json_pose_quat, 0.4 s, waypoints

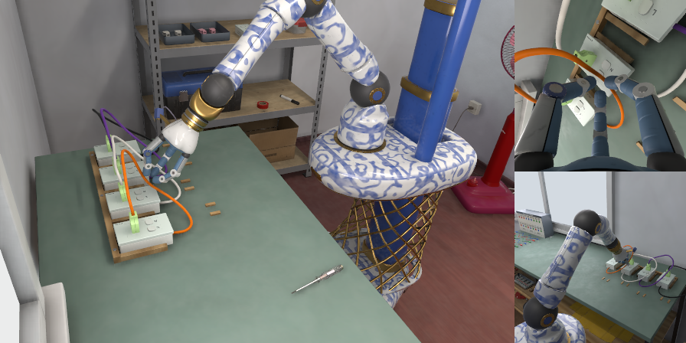R 706 63 95, 64 1 -76, -76 -1 -64, 14, tips 0 -15 147, 13 8 147, -13 8 147. Base. Camera 861 966 686, -36 -76 -54, -92 40 5
{"arm": {"position": [0.706, 0.063, 0.095], "rotation": [0.244, -0.668, 0.660, -0.241], "gripper": 0.014, "thumb": [0.000, -0.015, 0.147], "index": [0.013, 0.008, 0.147], "middle": [-0.013, 0.008, 0.147]}, "base": [0.000, 0.000, 0.000]}

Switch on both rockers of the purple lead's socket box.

{"arm": {"position": [0.665, 0.042, 0.142], "index": [0.013, 0.008, 0.146], "middle": [-0.013, 0.007, 0.147]}}
